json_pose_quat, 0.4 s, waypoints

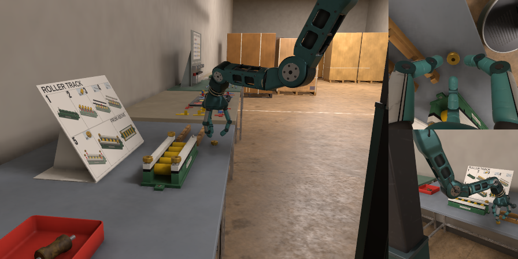R 428 -306 52, 0 0 -100, -41 91 0, 42, tips 0 -29 153, 26 15 152, -25 15 153. Base. Camera 442 895 349, 5 -97 -23, -100 -5 0
{"arm": {"position": [0.428, -0.306, 0.052], "rotation": [0.002, 0.208, -0.978, 0.000], "gripper": 0.042, "thumb": [0.000, -0.029, 0.153], "index": [0.026, 0.015, 0.152], "middle": [-0.025, 0.015, 0.153]}, "base": [0.000, 0.000, 0.000]}

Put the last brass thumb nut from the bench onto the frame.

{"arm": {"position": [0.427, -0.306, 0.016], "rotation": [0.002, 0.207, -0.978, 0.000], "gripper": 0.041, "index": [0.026, 0.014, 0.152]}}
